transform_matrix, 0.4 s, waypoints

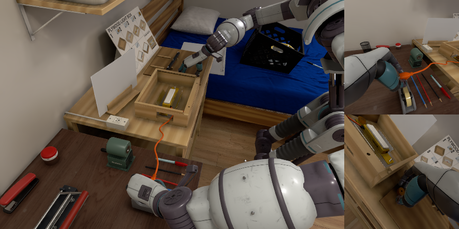R 596 -107 30, 8 -15 -99, 92 39 1, 38, tips 21 29 153, 33 87 154, 9 88 155. L 542 663 92, 7 -53 -84, -100 -4 -6, 10, tips 22 -35 153, 24 -75 155, 9 -56 78. Base. Camera 379 1039 764, 20 -72 -66, -95 -30 4
right matrix: -0.384 0.920 0.080 0.596 0.907 0.392 -0.151 -0.107 -0.171 0.015 -0.985 0.030; gripper: 0.038; thumb: 0.021 0.029 0.153; index: 0.033 0.087 0.154; middle: 0.009 0.088 0.155
left matrix: 0.000 -0.997 0.072 0.542 -0.847 -0.038 -0.531 0.663 0.532 -0.061 -0.844 0.092; gripper: 0.010; thumb: 0.022 -0.035 0.153; index: 0.024 -0.075 0.155; middle: 0.009 -0.056 0.078
base: 0.000 0.000 0.000

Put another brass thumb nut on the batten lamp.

right matrix: -0.388 0.919 0.074 0.595 0.905 0.395 -0.157 -0.107 -0.173 0.006 -0.985 0.025; gripper: 0.014; thumb: 0.021 0.042 0.153; index: 0.033 0.073 0.155; middle: 0.009 0.077 0.155
left matrix: -0.001 -0.998 0.071 0.542 -0.846 -0.037 -0.532 0.663 0.533 -0.060 -0.844 0.093; gripper: 0.000; thumb: 0.025 -0.058 0.146; index: 0.028 -0.053 0.147; middle: 0.009 -0.055 0.079
